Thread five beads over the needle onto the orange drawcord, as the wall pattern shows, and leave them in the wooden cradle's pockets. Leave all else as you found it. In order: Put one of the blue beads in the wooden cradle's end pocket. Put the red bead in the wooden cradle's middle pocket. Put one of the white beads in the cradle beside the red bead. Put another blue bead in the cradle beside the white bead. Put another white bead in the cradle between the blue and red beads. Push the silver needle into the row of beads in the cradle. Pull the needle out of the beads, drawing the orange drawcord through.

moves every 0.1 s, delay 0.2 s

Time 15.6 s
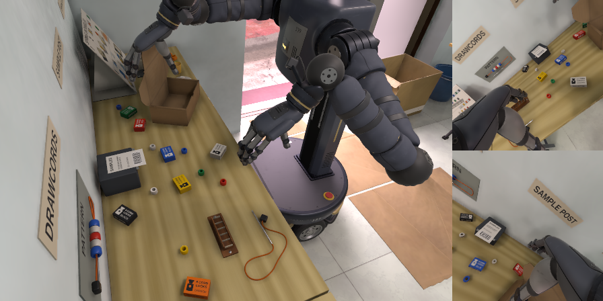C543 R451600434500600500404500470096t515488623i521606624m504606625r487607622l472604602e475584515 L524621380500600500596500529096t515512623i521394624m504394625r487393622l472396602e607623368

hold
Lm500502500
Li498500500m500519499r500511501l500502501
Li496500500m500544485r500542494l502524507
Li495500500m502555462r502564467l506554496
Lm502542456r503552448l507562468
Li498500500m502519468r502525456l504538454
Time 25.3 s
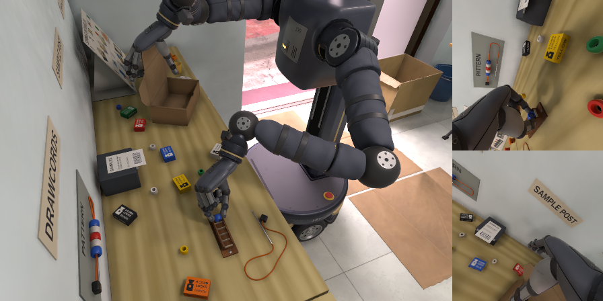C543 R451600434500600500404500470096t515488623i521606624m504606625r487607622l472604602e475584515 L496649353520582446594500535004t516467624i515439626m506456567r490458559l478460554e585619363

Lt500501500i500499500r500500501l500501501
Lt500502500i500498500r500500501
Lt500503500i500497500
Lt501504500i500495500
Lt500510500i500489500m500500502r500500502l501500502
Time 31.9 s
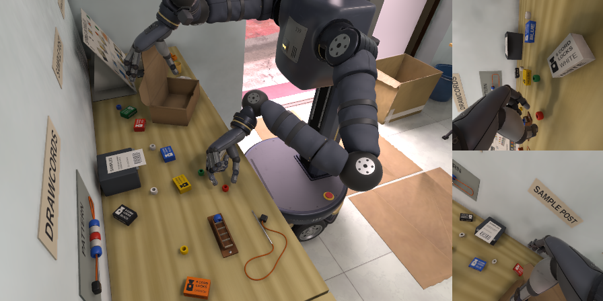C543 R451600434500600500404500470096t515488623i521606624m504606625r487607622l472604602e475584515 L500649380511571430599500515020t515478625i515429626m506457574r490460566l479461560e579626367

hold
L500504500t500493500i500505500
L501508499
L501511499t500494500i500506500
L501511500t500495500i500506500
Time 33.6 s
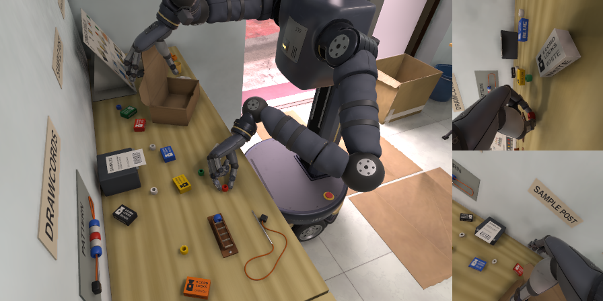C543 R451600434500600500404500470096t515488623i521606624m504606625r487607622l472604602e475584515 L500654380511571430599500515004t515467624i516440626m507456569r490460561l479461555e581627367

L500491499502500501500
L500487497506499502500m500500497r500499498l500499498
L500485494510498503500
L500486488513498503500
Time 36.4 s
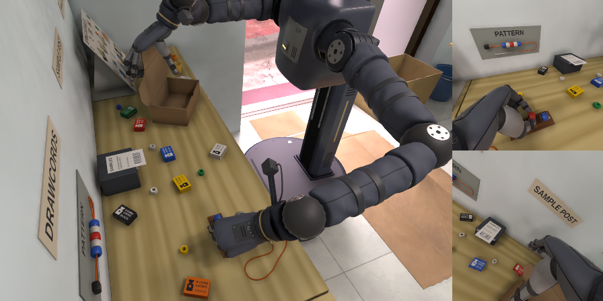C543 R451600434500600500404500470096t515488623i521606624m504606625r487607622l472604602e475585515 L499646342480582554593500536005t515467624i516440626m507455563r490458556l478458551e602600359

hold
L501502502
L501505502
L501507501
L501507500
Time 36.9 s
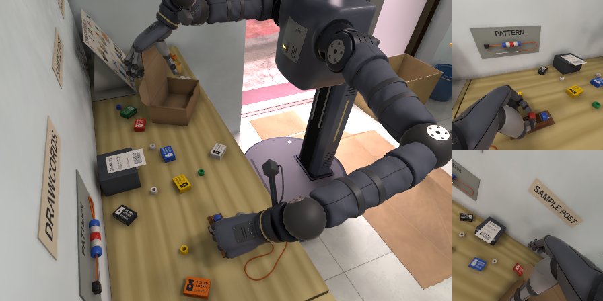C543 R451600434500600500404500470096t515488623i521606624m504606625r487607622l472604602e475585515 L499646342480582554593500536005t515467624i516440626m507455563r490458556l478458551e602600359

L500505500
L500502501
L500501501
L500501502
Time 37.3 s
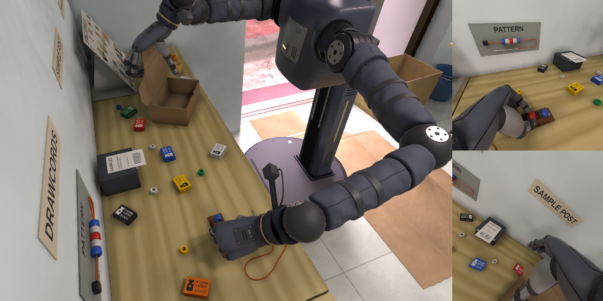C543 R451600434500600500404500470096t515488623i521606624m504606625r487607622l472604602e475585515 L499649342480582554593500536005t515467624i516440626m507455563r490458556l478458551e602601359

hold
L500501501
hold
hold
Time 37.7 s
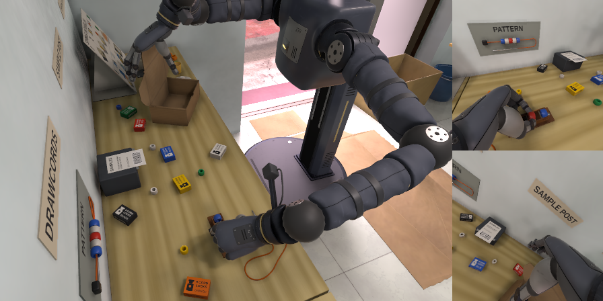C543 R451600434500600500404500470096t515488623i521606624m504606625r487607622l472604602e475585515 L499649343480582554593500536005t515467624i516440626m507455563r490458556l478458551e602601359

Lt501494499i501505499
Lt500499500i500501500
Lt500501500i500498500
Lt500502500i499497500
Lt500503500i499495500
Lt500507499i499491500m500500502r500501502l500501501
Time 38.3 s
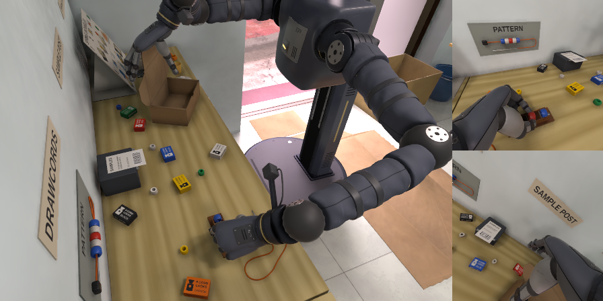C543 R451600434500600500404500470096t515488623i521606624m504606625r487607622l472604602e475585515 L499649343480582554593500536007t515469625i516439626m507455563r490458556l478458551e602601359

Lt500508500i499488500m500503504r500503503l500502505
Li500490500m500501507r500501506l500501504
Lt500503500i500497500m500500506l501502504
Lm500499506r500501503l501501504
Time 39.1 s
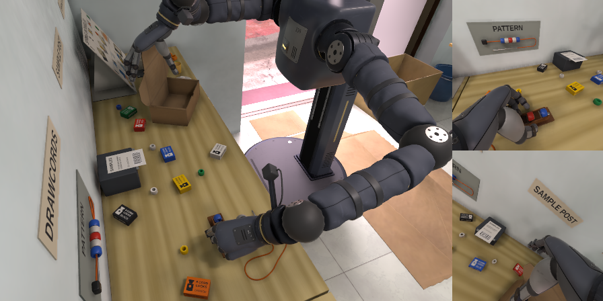C543 R451600434500600500404500470096t515488623i521606624m504606625r487607622l472604602e475585515 L499649343480582554593500536021t515478624i515427626m506457573r490460563l479461558e602600359

L478484515501500501500r500500502l500500501
L466490522503500502500
L458497527504500501500
L454500529504500501500
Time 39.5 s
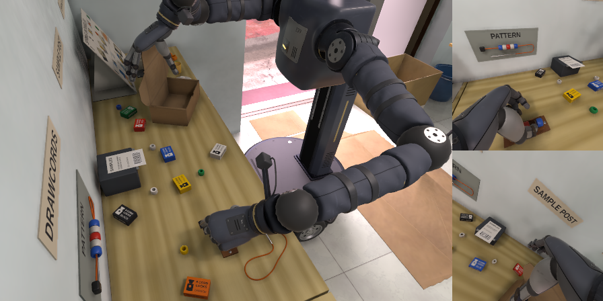C543 R451600434500600500404500470096t515488623i521606624m504606625r487607622l472604602e475585515 L493643347479581555593500536021t515478624i515427626m506457574r490460566l479461559e597605359

L454501530504500502500
L454503530505500503500
L456505529505500502500
L457507528504499502500e464514510
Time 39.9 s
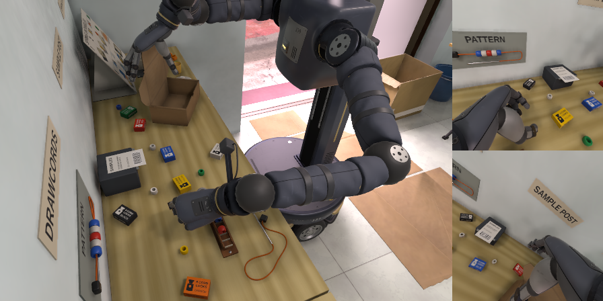C543 R451600434500600500404500470096t515488623i521606624m504606625r487607622l472604602e475585515 L473643360478577560594500535021t515478624i515427626m506457574r490460566l479461560e581617362

L463509525504499502500e470511510
L473511519503500502500
L483510511502500501500
L493507505
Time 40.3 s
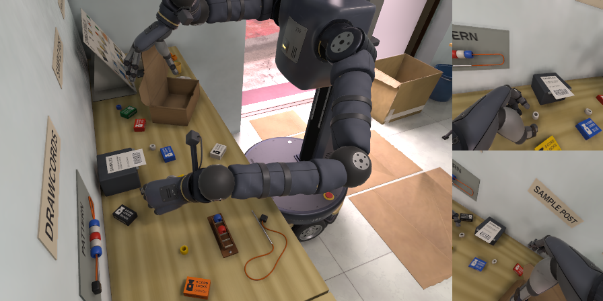C543 R451600434500600500404500470096t515488623i521606624m504606625r487607622l472604602e475584515 L457646371476572565593500535021t515478624i515427626m506457574r490460566l479461560e569621366

L499503501
L500501500
hold
L500500500
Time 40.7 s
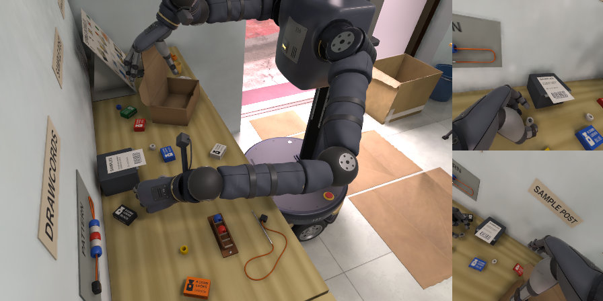C543 R451600434500600500404500470096t515488623i521606624m504606625r487607622l472604602e475585515 L453649374475571566594500535021t515478624i515427626m506457574r490460566l479461560e565624368

hold
L501502500t500495500i500506500
L501506500
L501509500i500506500
L500510500t500496500i500506500
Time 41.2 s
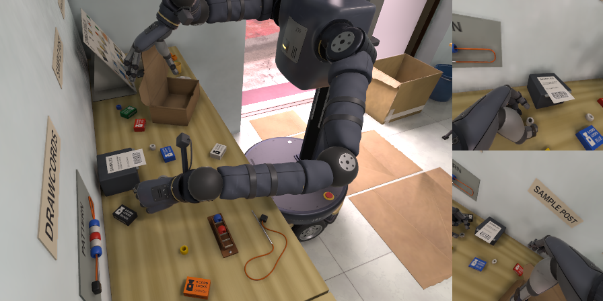C543 R451600434500600500404500470096t515488623i521606624m504606625r487607622l472604602e475585515 L453649374475571566594500535019t515477624i515428626m506457574r490460566l479461560e565624368

L500509500t500496500i500506500
L500506500t500496500i500506500
L501503500t500496500i500506500
Lt500496500i501506500
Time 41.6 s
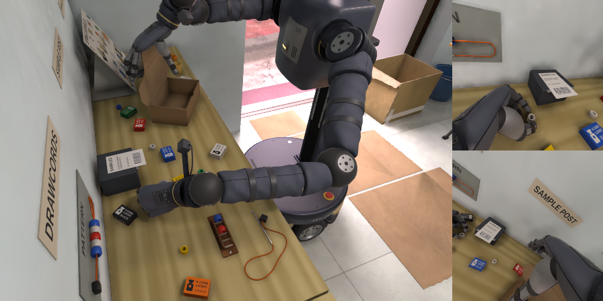C543 R451600434500600500404500470096t515488623i521606624m504606625r487607622l472604602e475585515 L453653374475571566594500535010t515471624i515436626m506457574r490460566l479461560e565625369

Lt500499500i500503499
Lt500495498i501506497m500500499r500500499l500500499
Lt501490497i502510496m501500497r500500497l501500497
hold
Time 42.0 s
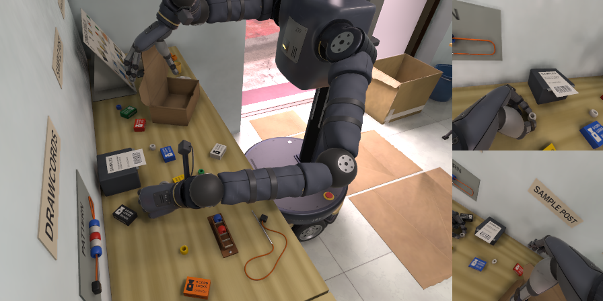C543 R451600434500600500404500470096t515488623i521606624m504606625r487607622l472604602e475585515 L453654374475571566593500535006t515470625i516441626m506457574r490460566l479461560e566626369

Lt501490497m500500497r500500497
Lt501490497i501509497m500500497r500500497l501500497
L500498500m500500497
L500495500i501510497m500500497r500500497
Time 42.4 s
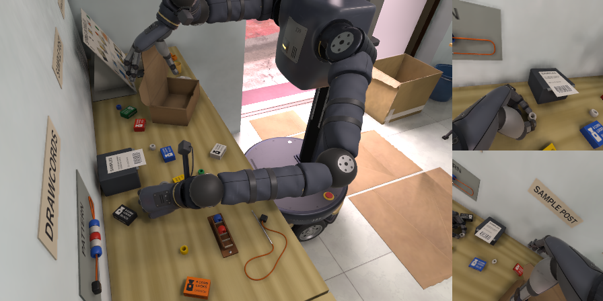C543 R451600434500600500404500470096t515488623i521606624m504606625r487607622l472604602e475585515 L453654374475571566593500535004t515469624i517442625m507457571r490460563l479461557e566626369

L500490500498500500500t501490497m500500497r500500497l500500498
L503486499496500499500m500500497l500500498
L508484495492500497500
L514485491489500495500m500500497r499499498l500499498
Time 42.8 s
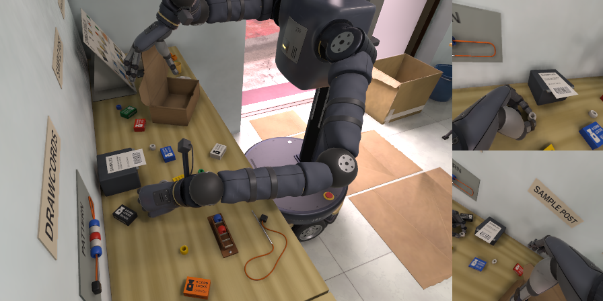C543 R451600434500600500404500470096t515488623i521606624m504606625r487607622l472604602e475585515 L453652374475572565593500536004t515468624i516441625m507456568r491460560l480461554e566625368

L518488488486500494500
L520492488484500494500
L520492487483500494500m500499498r500498499l500499499
L521494488483500493500
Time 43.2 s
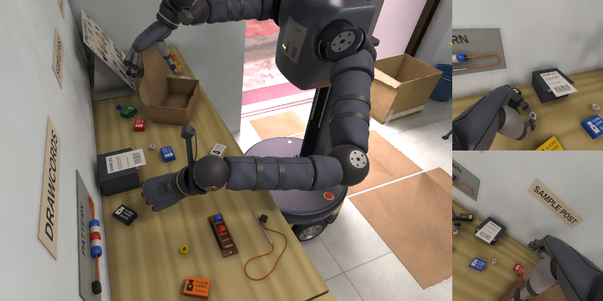C543 R451600434500600500404500470096t515488623i521606624m504606625r487607622l472604602e475585515 L459647370480582553593500536004t515468624i516441625m507456564r490460557l479460552e570619364

L521494487483500493500
L521495487483500493500
L520496487484500493500r499499499l500499500
L520497488484500493500
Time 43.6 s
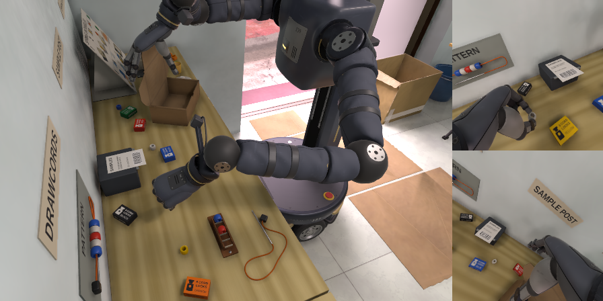C543 R451600434500600500404500470096t515488623i521606624m504606625r487607622l472604602e475585515 L468644363488595530593500536004t515468624i516441625m507455563r490458556l478459551e576612361

L521497488483501493500
L521497488483501493500
L520498488483500493500
L520498488483500493500
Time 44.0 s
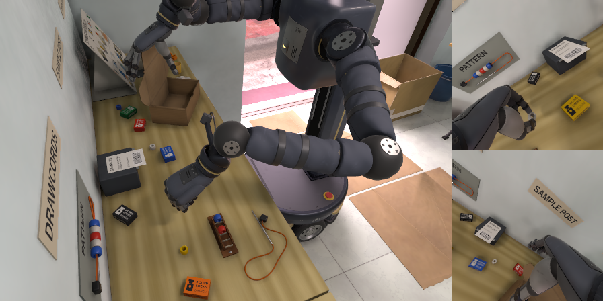C543 R451600434500600500404500470096t515488623i521606624m504606625r487607622l472604602e475585515 L477643357498600506593500536004t515468624i516441625m507455562r489457556l478458551e581607359

L521499488483500493500
L521500488483500493500
L521501487483500493500
L520503487484500494500
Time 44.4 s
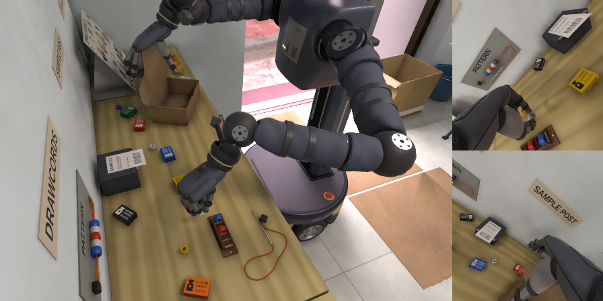C543 R451600434500600500404500470096t515488623i521606624m504606625r487607622l472604602e475585515 L487642350508598480593500535004t515468624i516441625m507455562r489457556l478458551e585604358

L520504488484500494500
L517506490486500494500
L512507493489500495500
L507507496493500497500
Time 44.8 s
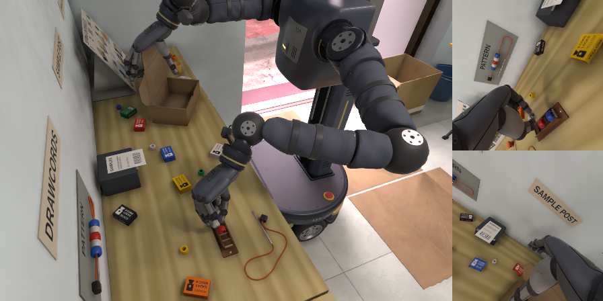C543 R451600434500600500404500470096t515488623i521606624m504606625r487607622l472604602e475585515 L496643344516589457593500535004t515468624i516441625m507455562r489457556l478458551e590601358

L503504498496500498500
L501501500
hold
hold
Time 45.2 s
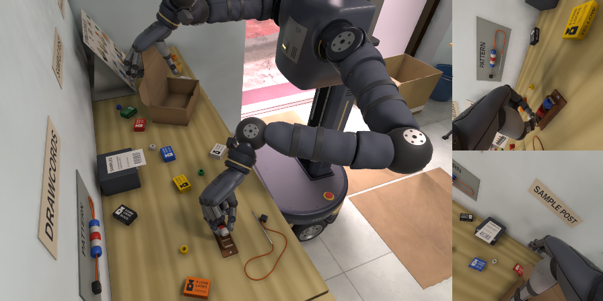C543 R451600434500600500404500470096t515488623i521606624m504606625r487607622l472604602e475585515 L499645341520582447594500535004t515468624i516441625m507455562r489457556l478458551e591601358

hold
L499503500
L499506500
L500508501
L501508501
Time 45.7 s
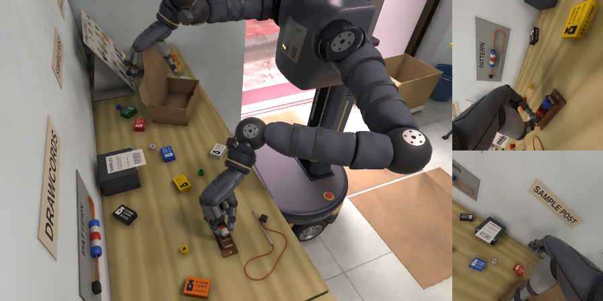C543 R451600434500600500404500470096t515488623i521606624m504606625r487607622l472604602e475585515 L499646341520582446594500535004t515468624i516441625m507455562r489457556l478458551e591602358

L500506500
L500503500
L500502500
L501501499
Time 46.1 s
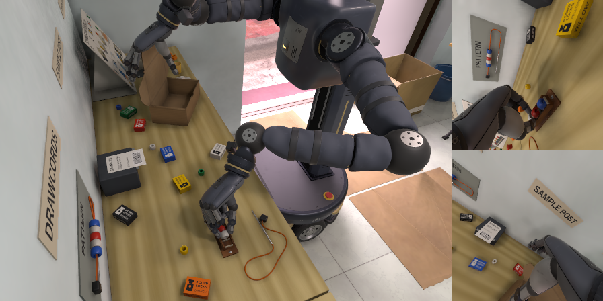C543 R451600434500600500404500470096t515488623i521606624m504606625r487607622l472604602e475585515 L499649341521582446593500535004t515468624i516441625m507455562r489457556l478458551e591603358

hold
hold
hold
Rm500499500
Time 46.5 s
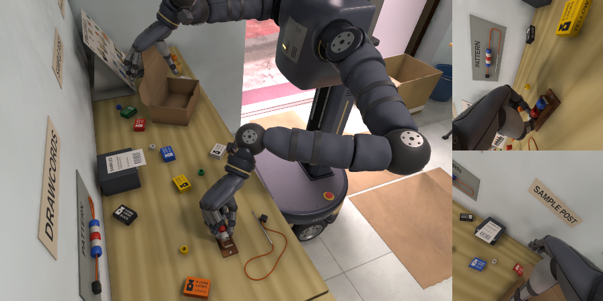C543 R451600434500600500404500470096t515488623i521606624m504606625r487607622l472604602e475585515 L500649341520582446594500535004t515468624i516441625m507455562r489457556l478458551e591603358

Ri498500500m500485500r500492501l500499501
Ri496500500m500453485r500462496l502480507
Ri495500500m501445465r502437471l505448498
Rm502457453r502446450l507437471
Ri498500500m502482464r502473451l505458452
Rr501495472
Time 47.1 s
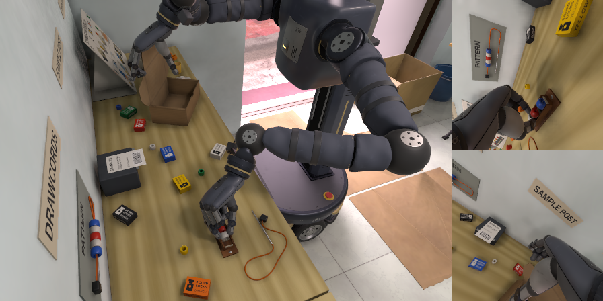C543 R451600434500600500404500470081t515488623i517606624m504562611r487567616l474581609e475585515 L500649341520582446594500535004t515468624i516441625m507455562r489457556l478458551e591603358

Rm501499494l500500482
hold
R500499500t500508501i499492501r500500498l501500498 Lt501495499i501505498
R500498500t500512501i500489501r500500499e499494503 Lt500501500i500501500
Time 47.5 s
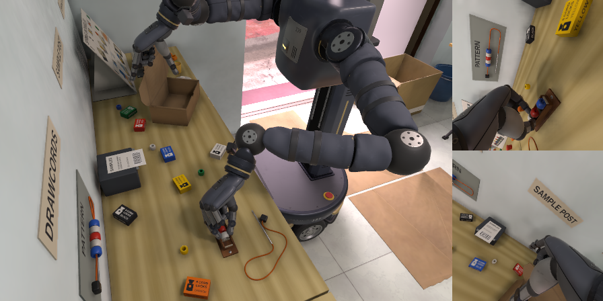C543 R451600434500600500404500470072t515488623i516605624m506544575r490540568l478539562e475585515 L500649341520582446594500535004t515468624i516441625m507455562r489457556l478458551e591603358

R500493500t500513501i500488501e500487503 Lt500502500i500499500
R500486500t500513500i500487500e500481503 Lt500503500i500497500e500500499
R500478500t500513500i500487500e502474503 Lt500503500i499496500
R500468500t500513500i500488500e504465503 Lt501508500i500490500m500500502r500501502l500501501
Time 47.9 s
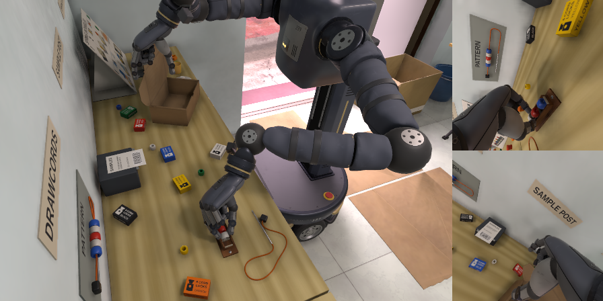C543 R451599434500600500405500470055t515499624i515594625m506544574r490540566l479539560e475582516 L500649341520582446594500535007t515470624i516440626m507455562r489457556l478458551e591602358

R500469501t500513500i500487500e506467501 L500500500t500509500i499489500m500501507r501503503l501503503
R500474501t500511500i500490500e506477499 L500497500i500493499m500501505r500502506l501502505
R500482500i500495500e504487498 L500493500500501500500t500502501i500497500m500500506r500501504l501501503
R500490500t500501500i500497500e503489500 L500489500499503500500m500500506r500500503l500500502
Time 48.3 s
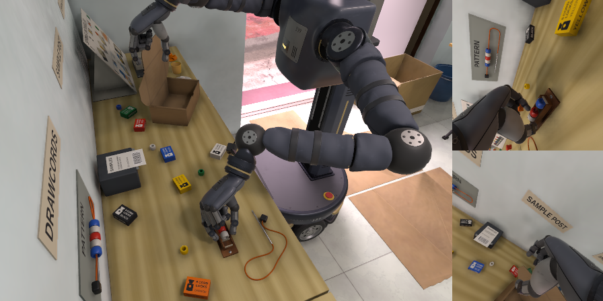C543 R451587434500600500404500470032t515514624i515579625m506544574r490540566l479539560e477569517 L500650341521582446594500535018t515476624i515431626m507456565r490459557l478460552e591602358

R500496500t500498500i499500500 L500485502499506501500t500499500r500500502l500500502
Rt500506499i500492499m500500499r500500499l500500499 L499482506499510501500r500500502
Rt500502500i500499500m499500500r500501500 L497480509498515501500r500500502
Rt500508499i501493499m500500499r500500499 L497481511498517501500r500500502l501500502
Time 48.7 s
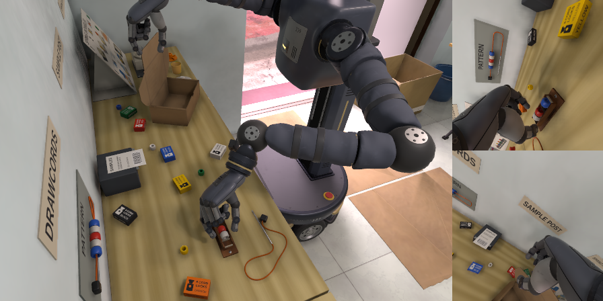C543 R451582434500600500404500470024t515520624i515573625m507544574r490540566l479539560e478564516 L500646341518582445595500531021t515478625i515428626m507456573r490460562l478461556e593600358

Rt500499500i500503500m500500501r500500501 L497482512498518501500r500500502
L496483512498519501500r500500502
L495483513498519501500l500500501
L496483513499519501500m500500501r500500501
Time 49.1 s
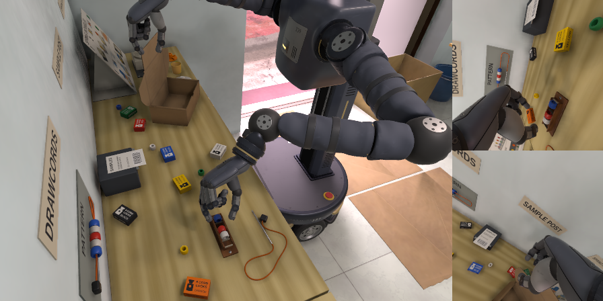C543 R451582434500600500404500470016t515525624i516568625m506544574r490540566l479539559e478564516 L498637345503580440600502508021t515478624i515428626m507456574r490460564l479461558e599594358

L496483513499519501500
L495484513498519501500
L495485514498519501500
L495485513498519501500
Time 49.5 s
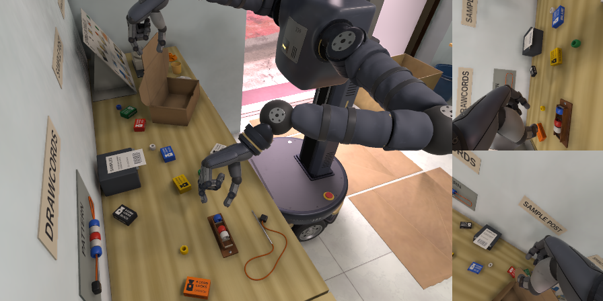C543 R451582434500600500404500470020t515522624i515572625m506544575r490540566l479539559e478564516 L495629352482578440597504475021t515478624i515428626m507456574r490460566l478461559e605587359

L495484513498518501500
L495485513498518501500
L495486514498519501500
L494485514498519501500
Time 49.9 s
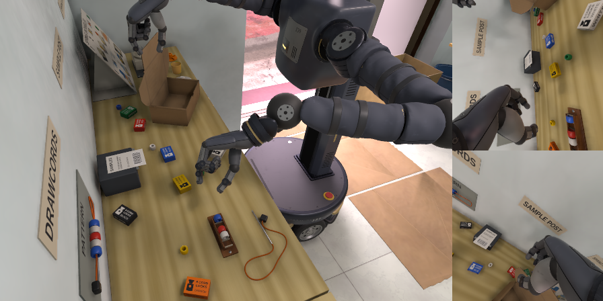C543 R451582434500600500404500470020t515522624i515572625m506544575r490540566l479539559e478564516 L492623357467576444588504453021t515478624i515428626m507456574r490460566l478461559e607585359

L494485514498519500500
L494486514498519500500
L494486514498520501500
L494487514498519501500
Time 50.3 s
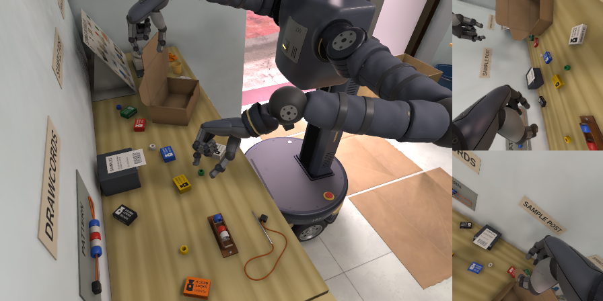C543 R451582434500600500404500470020t515522624i515572625m506544575r490540566l479539559e478564516 L489616364450574455569503428021t515478624i515428626m507456574r490460566l478461559e606586359

L493487514498519501500
L494487514498518501500
L495488512498516501500
L496490509499513500500
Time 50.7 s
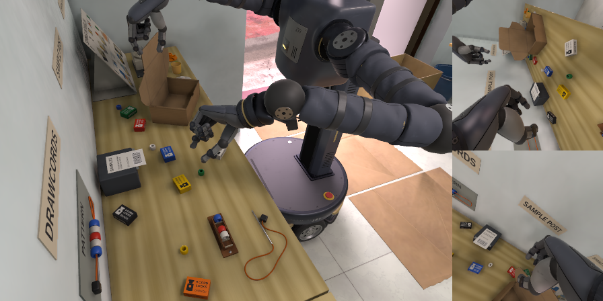C543 R451582434500600500404500470020t515522624i515572625m506544575r490540566l479539559e478564516 L486610371438572469546501411021t515478624i515428626m507456574r490460566l478461559e601589358

L497493505499508500500
L498496503500504500500
L499499501500502500500
L500500500
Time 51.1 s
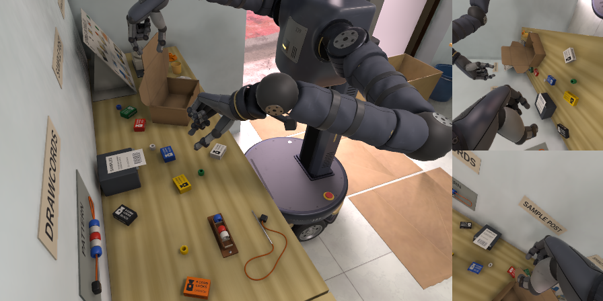C543 R451582434500600500404500470020t515522624i515572625m506544575r490540566l479539559e478564516 L484606374433571478531500405021t515478624i515428626m507456574r490460566l478461559e597592357

hold
hold
B501500497
B505500486
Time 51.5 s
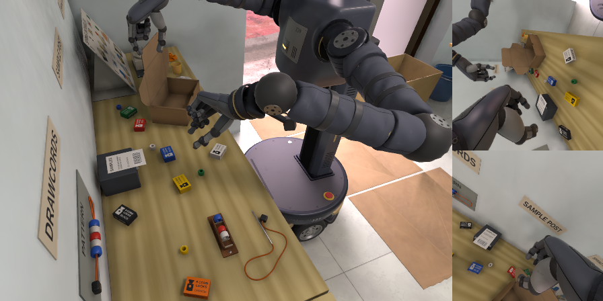C543 R451582434500600500404500470020t515522624i515572625m506544575r490540566l479539559e478564516 L484606374432571479529500404021t515478624i515428626m507456574r490460566l478461559e596592357

B510500471
R497501502 L497501502 B515499456
B519499445
B523499437
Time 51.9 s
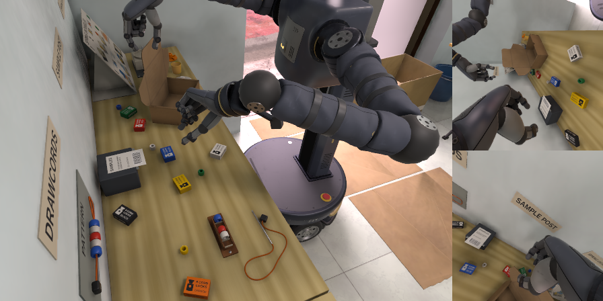C543 R443582443500600500402500478020t515522624i515572625m506544575r490540566l479539559e476564524 L471606381431571484522500402021t515478624i515428626m507456574r490460566l478461559e581592356

R500500501 B525498431
B525498427
L499500502 B525498428
B524498433
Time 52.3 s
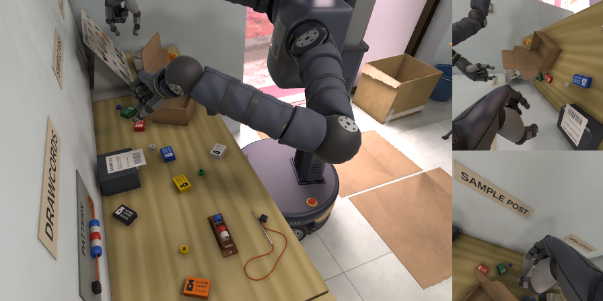C543 R425582472500600500400500498020t515522624i515572625m506544575r490540566l479539559e474564544 L439606405429571499502500400021t515478624i515428626m507456574r490460566l478461559e542592358

L501499500 B522499440
B518499450
B514499461
L502499499 B509499474
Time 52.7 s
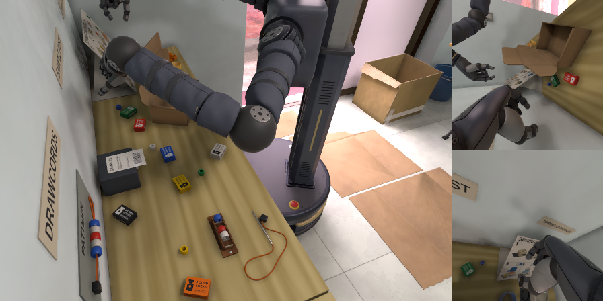C543 R413582500500600500401500516021t515522624i515572625m506544575r490540566l479539559e475564561 L415606432431571511484500401021t515478624i515428626m507456574r490460566l478461559e508593366

R501499499
R501499497 L502499497
hold
hold
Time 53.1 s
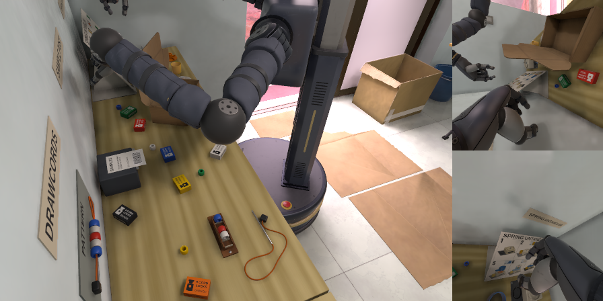C543 R411582507500600500402500521021t515522624i515572625m506544575r490540566l479539559e476564566 L410606439431571515479500402021t515478624i515428626m507456574r490460566l478461559e499592369

hold
L499501502
L500503503500501500500
L499509508500503500500
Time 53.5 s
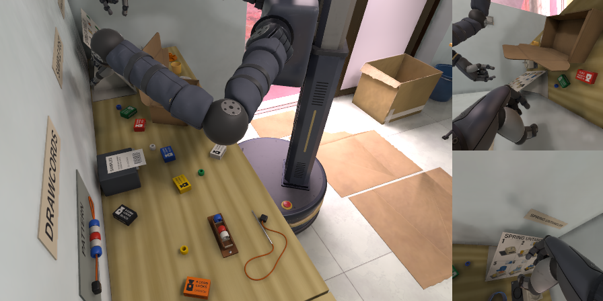C543 R411582506500600500402500521021t515522624i515572625m506544575r490540566l479539559e475564565 L411606439431571515479500402021t515478624i515428626m507456574r490460566l478461559e500592369

L497517516500506500500
L495525524500508500500
L494531530500510500500
L494534534500511500500
